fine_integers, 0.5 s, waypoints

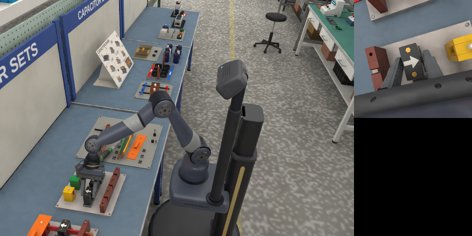R 508 334 862, 1 49 -87, 100 -1 0, 40. Base. Camera 86 1188 1945, 6 -81 -58, -99 -13 8
50789,33440,86212,-19408,-19310,-5105,3991,0,0,0

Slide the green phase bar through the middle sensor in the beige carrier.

50762,33447,88075,-19422,-19343,-5075,3990,17,16,-1
